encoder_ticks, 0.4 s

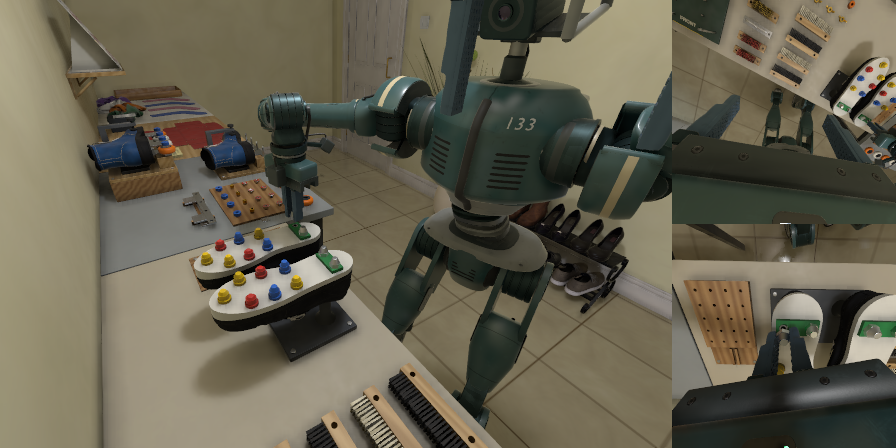R joints 79 69 -66 129 -84 103 -119, 342 -269 189, -1 0 -100, 2 100 0, 16. L joints 148 14 -131 60 -34 105 -148, 470 152 481, 0 0 -100, 0 -100 0, 110. Torso joints 370. Base. Camera 728 203 527, -63 -58 -52, -68 74 1
2943,2831,1298,3512,1089,3220,694,16,3735,2212,559,2727,1664,3241,359,110,370,0,0,2048

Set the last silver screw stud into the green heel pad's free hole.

2920,2838,1287,3517,1064,3197,687,0,3734,2212,559,2727,1664,3241,359,110,370,0,0,2048
